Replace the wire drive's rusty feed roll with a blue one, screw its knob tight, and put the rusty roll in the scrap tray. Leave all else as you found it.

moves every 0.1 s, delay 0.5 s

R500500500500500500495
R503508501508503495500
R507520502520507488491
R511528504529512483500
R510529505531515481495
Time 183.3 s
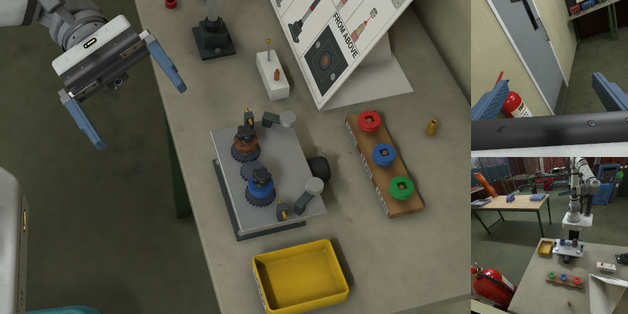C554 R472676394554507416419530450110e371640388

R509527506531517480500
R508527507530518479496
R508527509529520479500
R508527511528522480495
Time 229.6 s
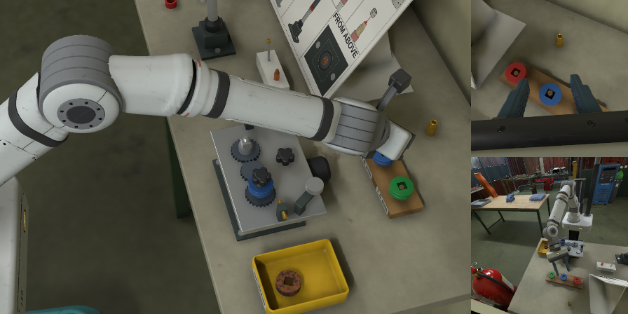C554 R566746443545572553577500436054e452672402

R500511500
hold
hold
R500499500500500500478
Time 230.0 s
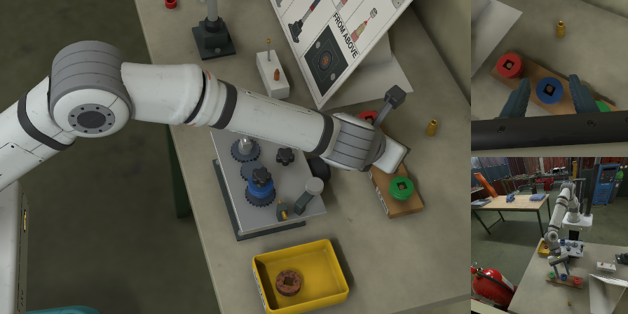C554 R566757443544572553577500436051e455675403

hold
hold
hold
hold
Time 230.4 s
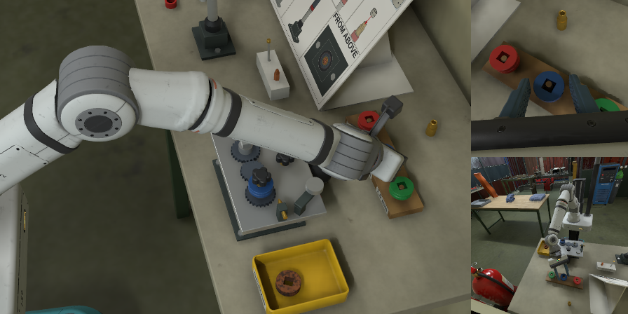C554 R566762443544572553577500436051e457677403

hold
R499489500
R497478499
R488468499500501500500
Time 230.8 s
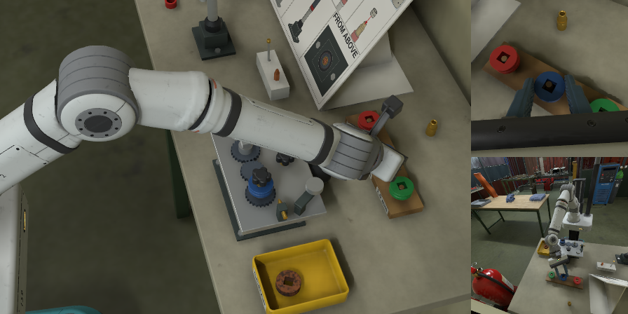C554 R566761443544572553577500436039e457677403

R475468498
R462472498
R452477497
R448482496
R447483496500501501500
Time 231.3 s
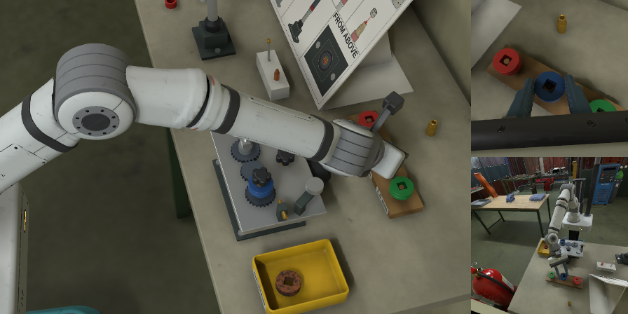C554 R565758443544572553577500436039e455675403

R447484496
R447484496
R446484496500500500500
R447484496
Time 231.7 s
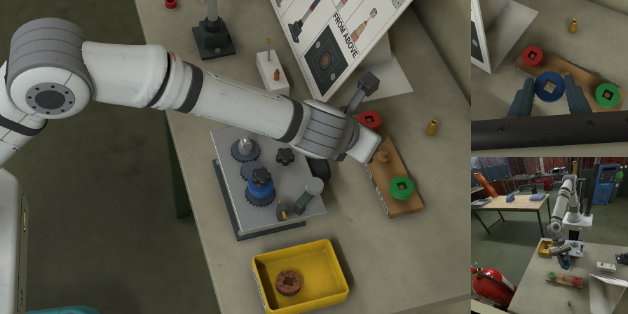C554 R552747442545572553576500435039e442662402

R449487497
R454492497500501501500
R466503498
R478511498
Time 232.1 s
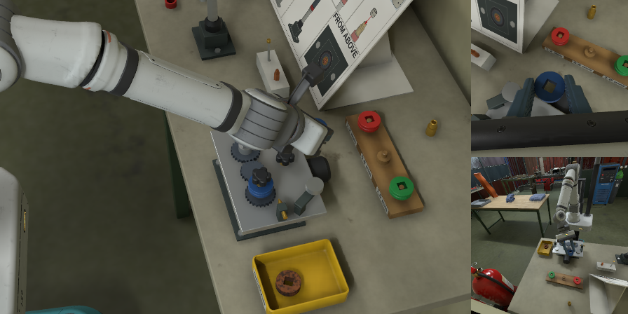C554 R531740441545572552576500435039e424650400

R491513499
R497509500
R500506500
R500505500
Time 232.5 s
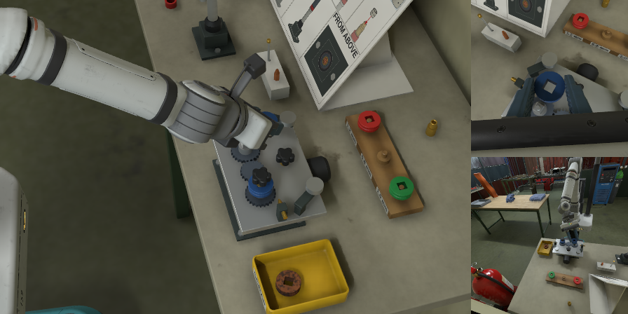C554 R509735439546572552575500434039e402643398

R500503500
hold
hold
hold
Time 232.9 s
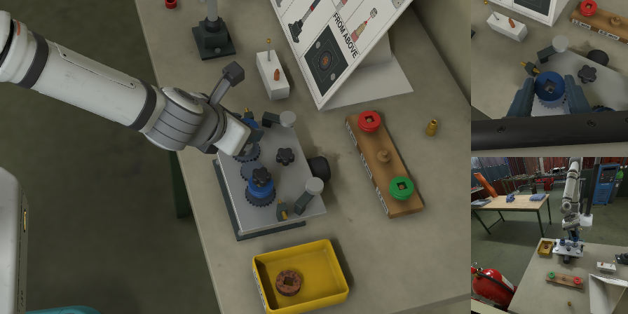C554 R505739439545573552575500434039e402643398

R500500499
R500502499
R500504499
R500505500
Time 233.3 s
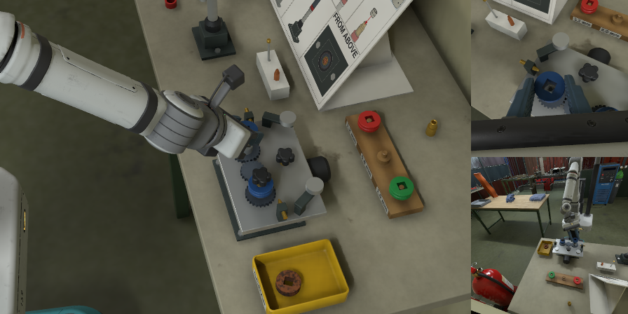C554 R505740439545573552575500434039e403643398

R500505500
R500505500
R500505500
R500505500
R499505500
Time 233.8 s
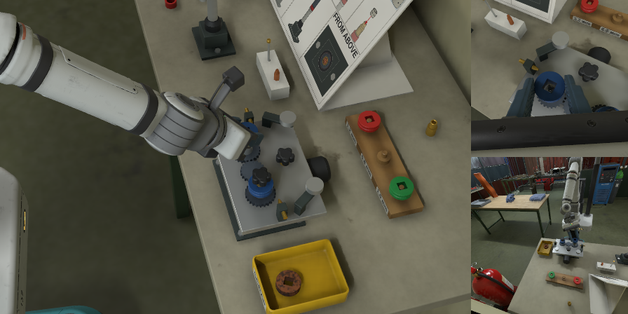C554 R505741439545573552575500434039e404643398

R499505500
R500506500500501500500
R500505500500503500500
R500504499500505500500
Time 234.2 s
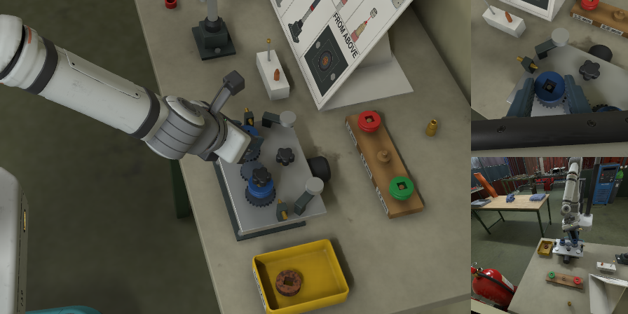C554 R505743439545573552575500434039e405643398

R500502499500505499500
R500501499500505500514
R500501499500504500500
hold
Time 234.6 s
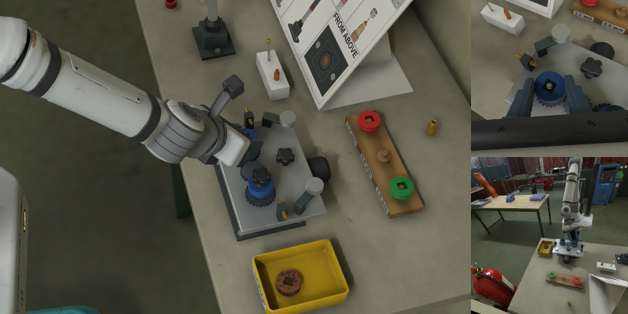C554 R505746439546573551574501433039e407644399

hold
hold
hold
hold
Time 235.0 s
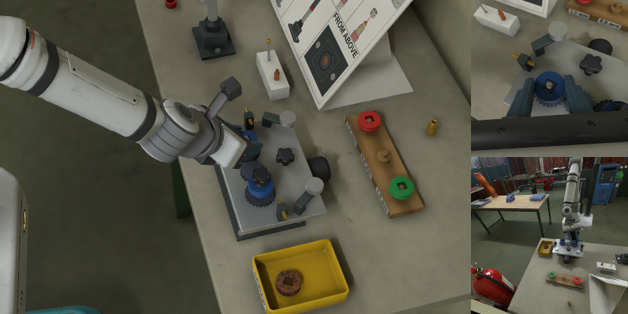C554 R505747439549572549570500429039e406643399

hold
R500490500499499500500
R500481500497496499500
R500482500490488495500
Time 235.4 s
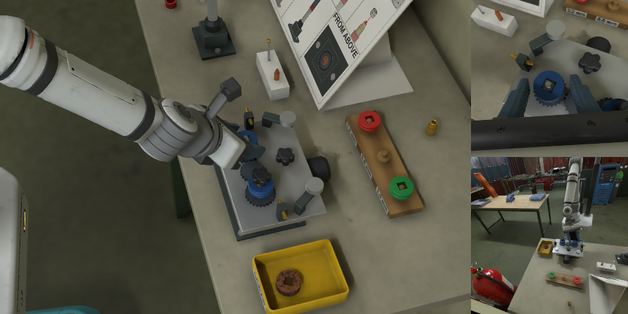C554 R505747439550572547569500427053e406643399

R500490499482479492500
R500496499478473491500
R501496498477472491500
R501496498478471491500
R502497498479470492497
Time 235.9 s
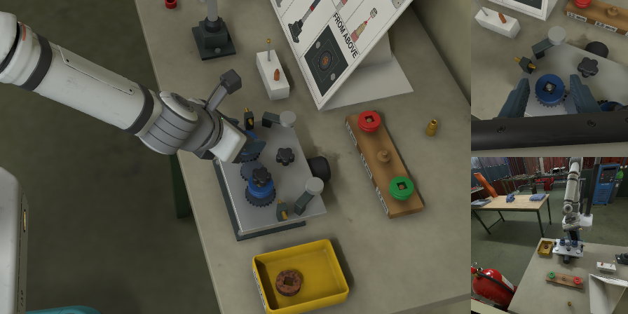C554 R505742439549574547574494432053e403643398

R503497498480470493500
R504497498480469494500
R505497498481468494500
R506498497482468495500
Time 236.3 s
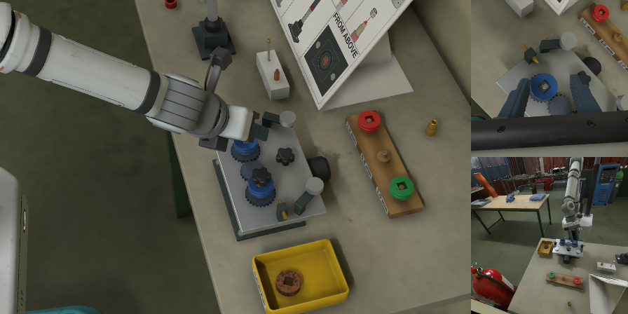C554 R505740438542582540590468470053e403643399

R507499497483468496500
R507498498483467496500
R508499498484467497500
R508498497485466498500
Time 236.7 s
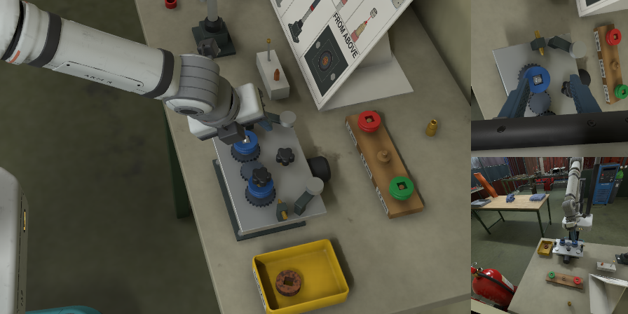C554 R507739438535588534590459514053e405643400

R509499497486466499500
R511499497486466499500
R511500497487465499500
R511500497488465500497
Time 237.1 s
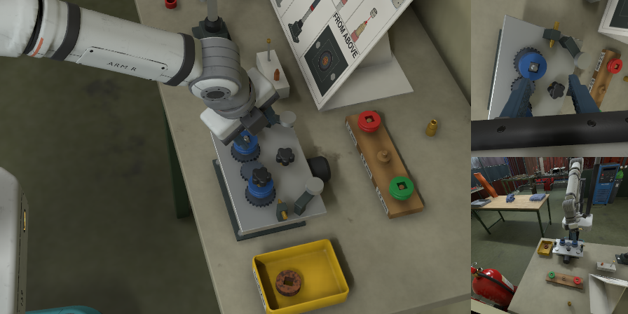C554 R510738436526593525566464566050e411645402

R510499497489465502500
R509500497490465503500
R509500497490464503500
R508500497491464503500
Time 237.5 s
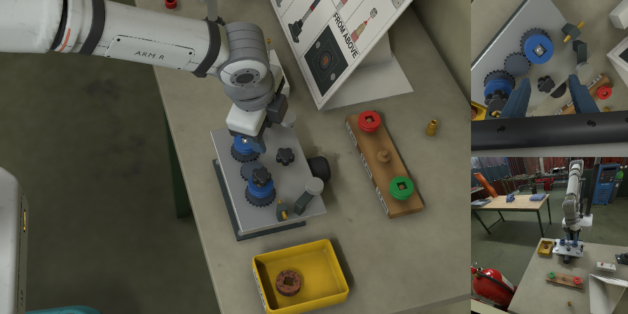C554 R513738435518597517532478592050e417648404

R508499497492464504500
R508500497493466505500
R505500499496478504500
R502500500
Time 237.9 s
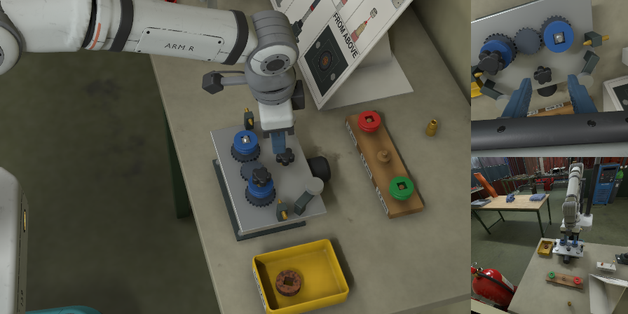C554 R517738434509599509484492598047e425651406

R499499500500499500500
hold
R500500500
R500507500500500500497
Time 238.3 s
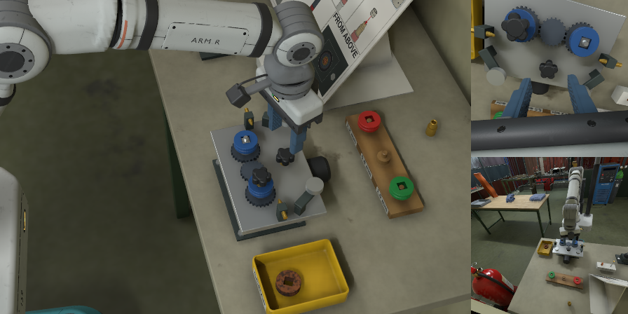C554 R521738433501600501440500580047e432656409

R500518500
R500526500
R500525501
R499521500
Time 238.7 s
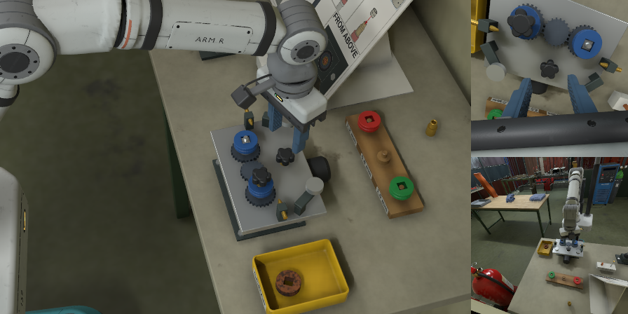C554 R521738433500600500438500578047e433657409

R500518500
R500513500
R500506500
hold
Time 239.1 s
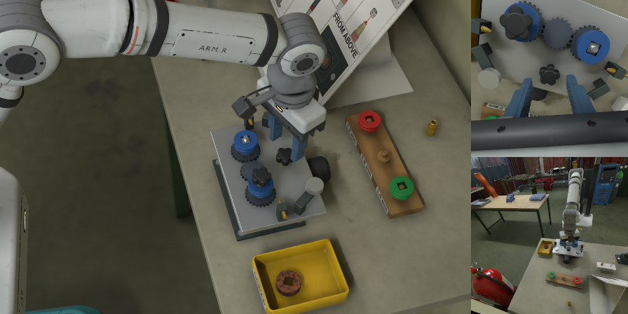C554 R521746433500600500438500578044e435658410

hold
R500500500500500500476
hold
hold
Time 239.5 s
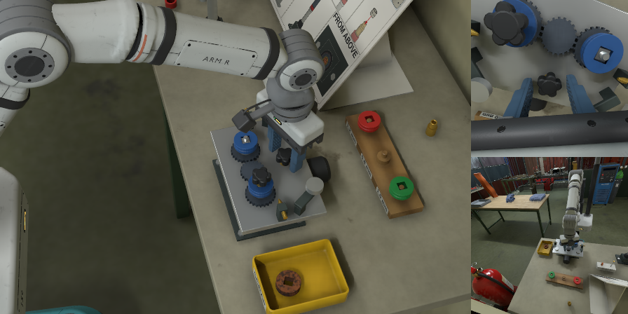C554 R521752433500600500438500578044e436659410

hold
hold
hold
hold
hold
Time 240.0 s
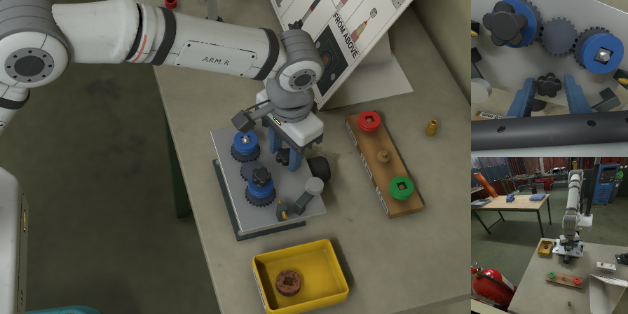C554 R521752433500600500438500578034e436659410

R499492500500489500500
R498484501500477500500
R494479502500467500500
R490481503500463500500
R485482504500461500500
R481481505500461500500
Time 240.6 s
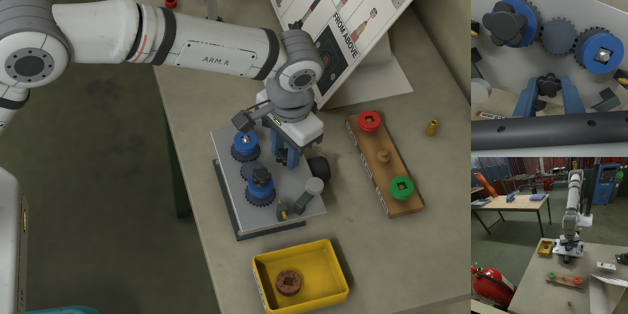C554 R521752433500600500438500578029e436659410

R477481507500461500500
R476483507500461500500
R478488507500460500500
R482493505500460500500
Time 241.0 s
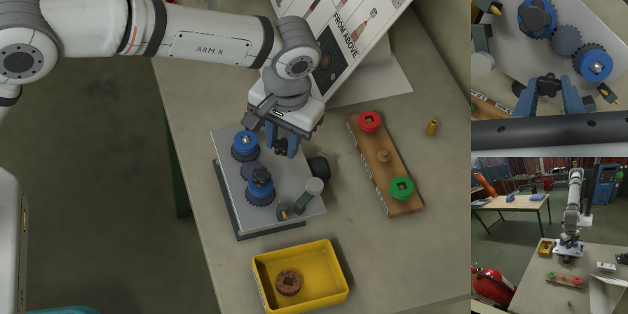C554 R518744434500600500409500542029e431656410

R487500504500461501500
R491505503500463501500
R496508501500472500500
R499508500501483500500
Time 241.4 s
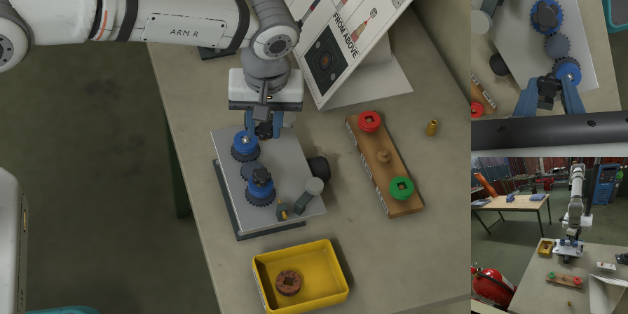C554 R510738436500600500400500495029e425652409

R499507500501493500500
R500506500500498500500
hold
hold
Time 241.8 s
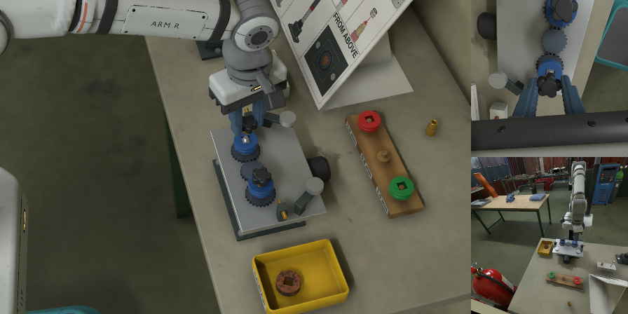C554 R504737438500600500417500445029e420650409

hold
R499502500
R499504500
R500505500
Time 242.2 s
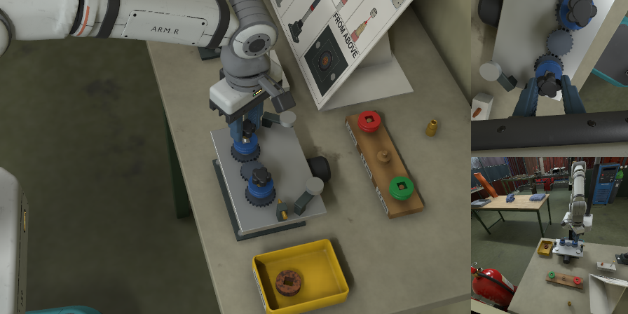C554 R504740438500600500426500432029e421650409

R500503500500501500500
R500502500500508500500
R500501500500517500500
R500501500500529500500
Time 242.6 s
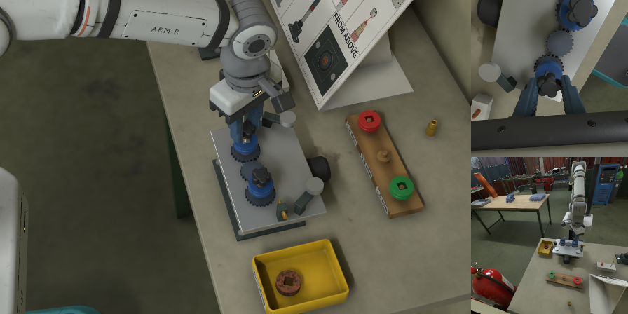C554 R504741438500600500426500432029e421650409

R500501500500539500500
R500501500500549500500
R500501500500555500500
R500501500500559500500
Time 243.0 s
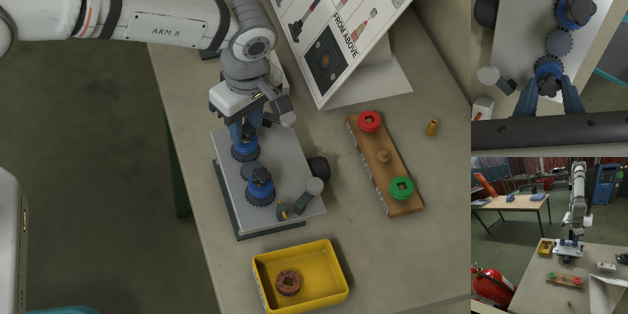C554 R504742438500600500422500437029e421650409

R500501500500560500500
R500501500500559500500
R500501500500559500500
R500501500500559500500
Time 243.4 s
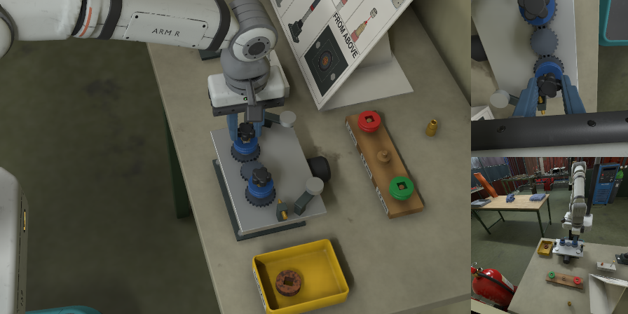C554 R504742439500600500401500489029e421650409

R500501500499560500500
R500501499499560500500
R500501499500559500500
R500501499500559500500
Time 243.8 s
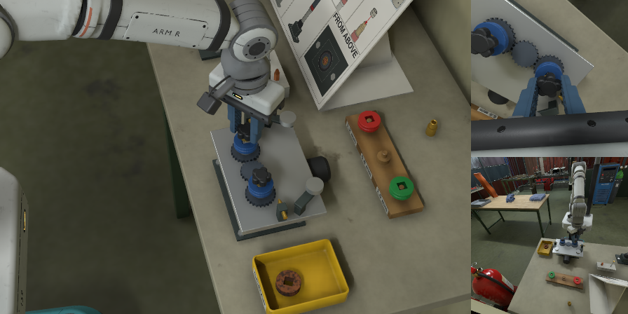C554 R504742439500600500423500564029e421650409

R500501499500559500500
R500501499500559501500
R500501499500559501500
R500501499500559500500
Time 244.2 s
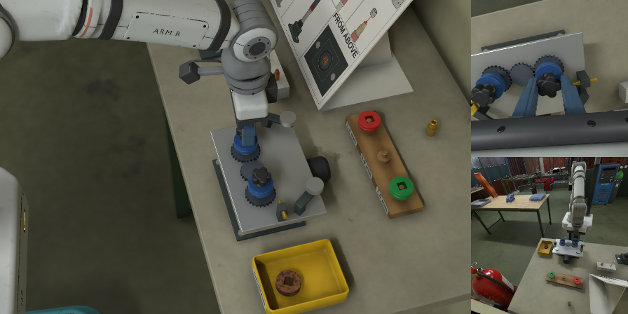C554 R505742439500600500504500600029e422650409

R500501499500559500500
R500501499500559501500
R499501499500559501500
R499501499500559500500
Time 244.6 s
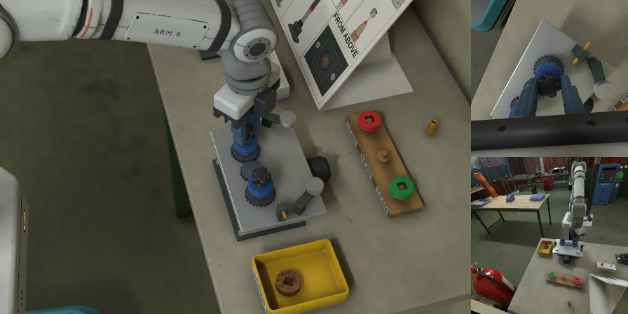C554 R505742438500600500568500573029e422650409

R499501499500559500500
R499501500500559501500
R499501500500555501500
R499501500500536500500
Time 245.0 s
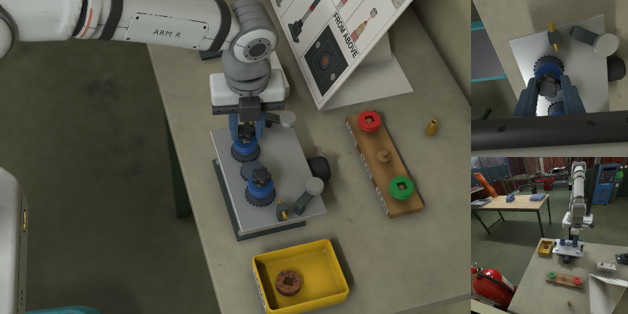C554 R505742438500600500600500500029e422650409

R500501500500515500500
R500501500500503501500
hold
hold
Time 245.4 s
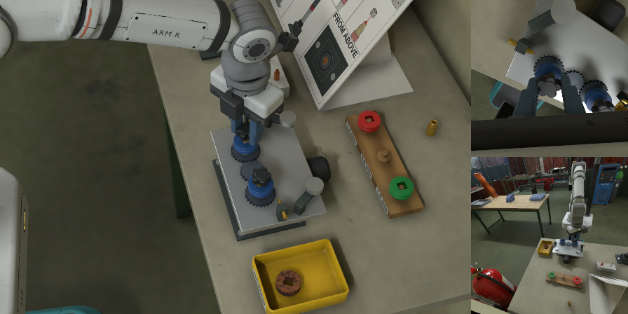C554 R504742438500600500562500422029e421650409

hold
R500501500500499500510
hold
hold
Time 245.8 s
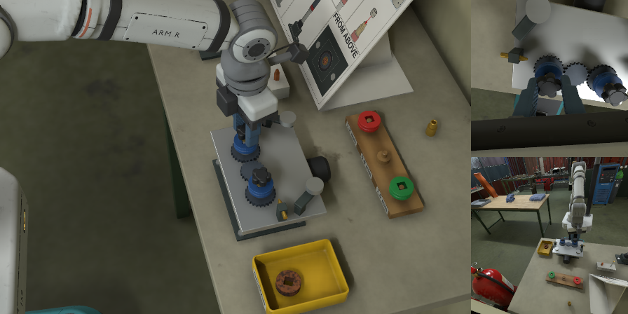C554 R504742438500600500551500414029e421650409

hold
R500499500500488500500
R500499500500467500500
R500500500500449500500
R500500500500442500500
R499500500500442500500
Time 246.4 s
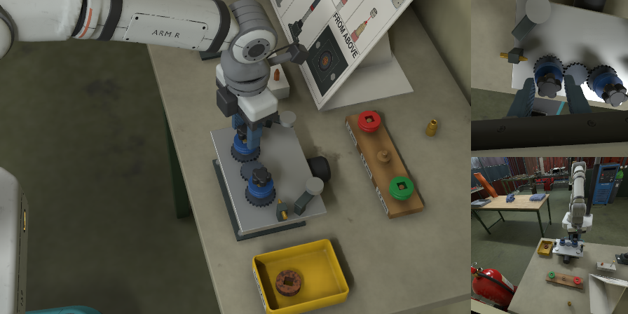C554 R504743438500600500551500414039e421650409

R500499500500442500500
R500499500500441500500
R500500500500441500500
R500500500500442501500
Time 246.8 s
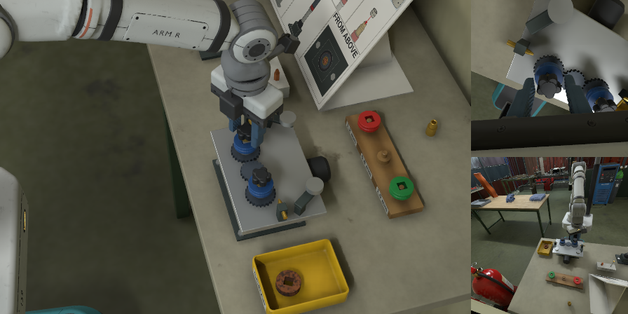C554 R504743438500600500586500448039e421650409

R500500500500442501500
R500500500500442500500
R499500500500442500500
R499499500500441500500
